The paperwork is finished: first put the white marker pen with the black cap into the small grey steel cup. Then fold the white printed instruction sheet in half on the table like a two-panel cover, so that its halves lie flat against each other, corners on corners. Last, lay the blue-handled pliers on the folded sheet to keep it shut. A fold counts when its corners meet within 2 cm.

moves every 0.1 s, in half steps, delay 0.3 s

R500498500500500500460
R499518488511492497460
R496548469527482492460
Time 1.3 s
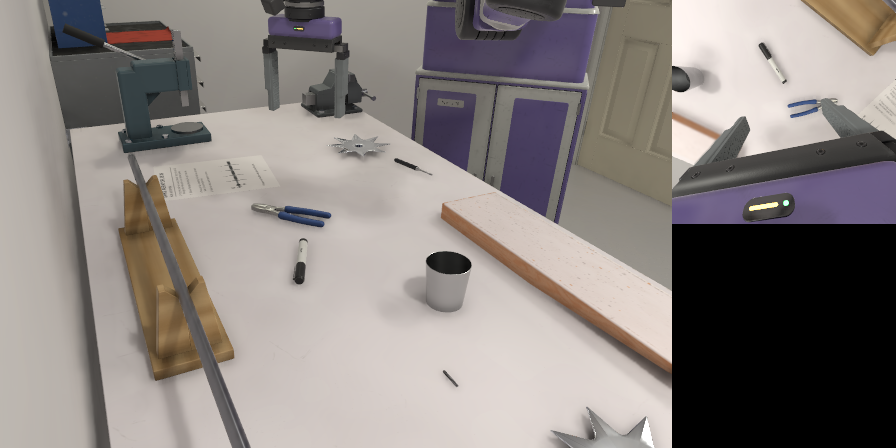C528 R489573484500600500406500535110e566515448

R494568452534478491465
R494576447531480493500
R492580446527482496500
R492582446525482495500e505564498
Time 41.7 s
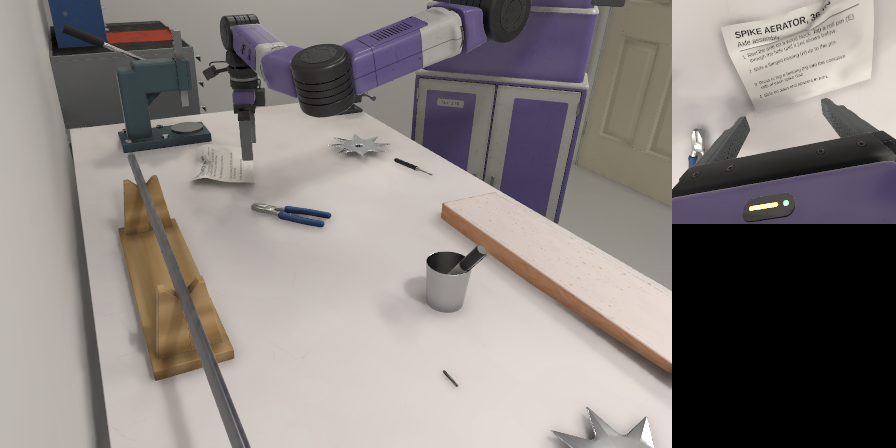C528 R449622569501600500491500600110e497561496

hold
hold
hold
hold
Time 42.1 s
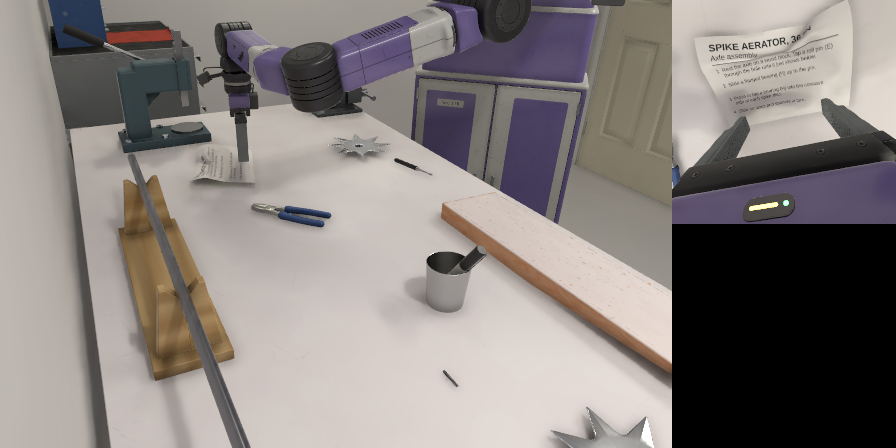C528 R445627578500600500482500598110e492563508

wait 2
R490518497
R480538496
R481540497
R487532500
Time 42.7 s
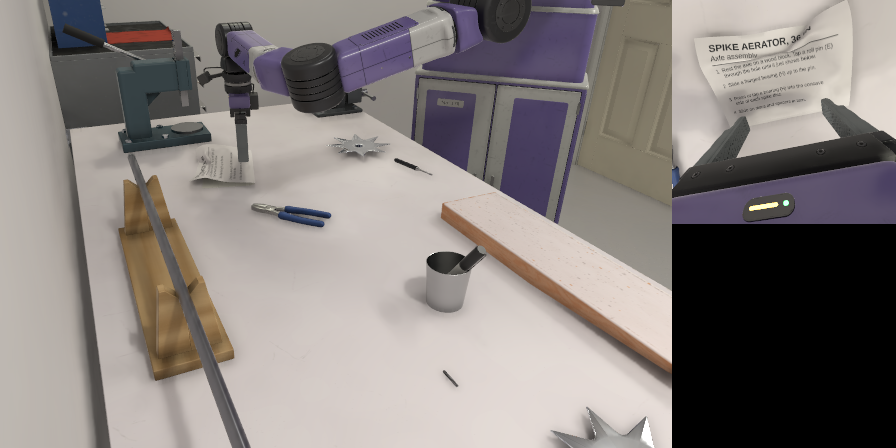C528 R444627578500600500483500598110e492564508

R496528500
R502522501
R509512500
R517508502
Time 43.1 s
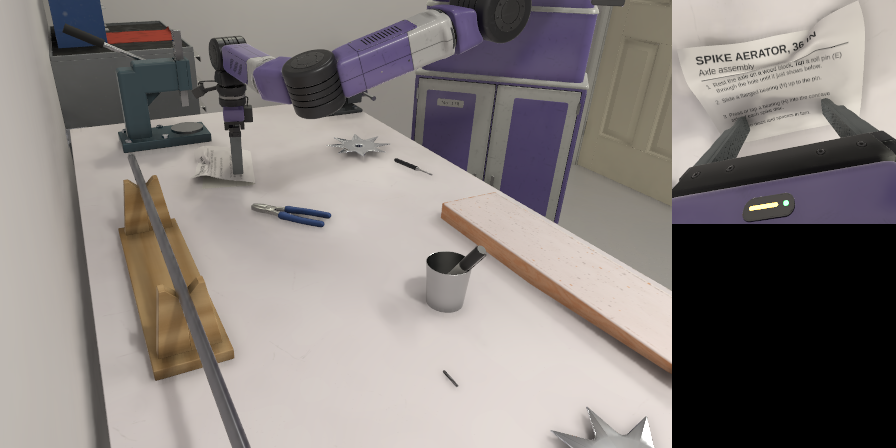C528 R441635577500600500483500598110e492567510

R523508503
R525508504
hold
hold
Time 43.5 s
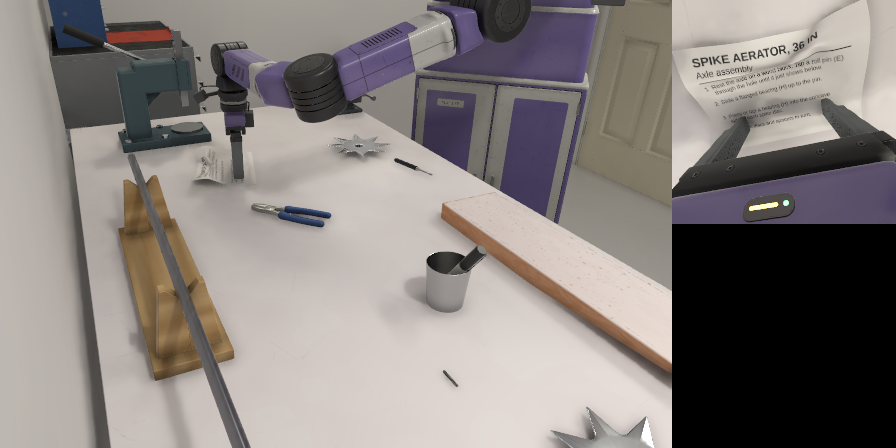C528 R442637578499600500483500598110e493568509

R506508501
hold
R506502501501502498490
R504476502501506498490e493480496
R498448499500514500490
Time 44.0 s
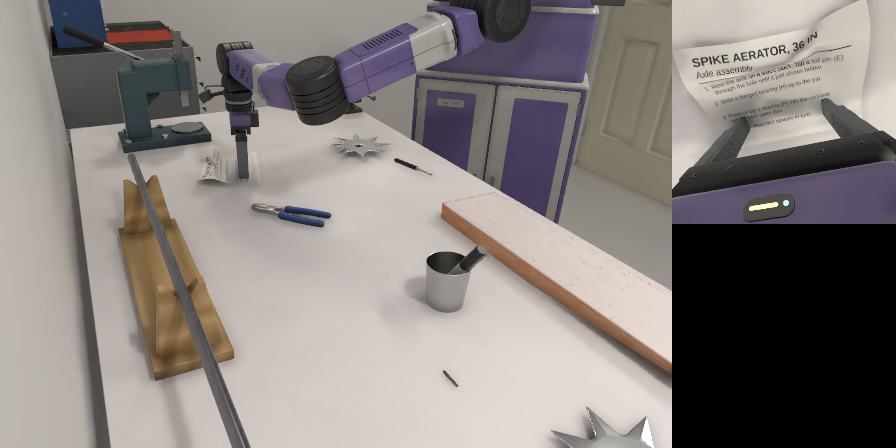C528 R444637578499600500483500598110e494569508

R488452498500534500490
R480476496500554500460
R475488496500564500460
R473492495500566500460
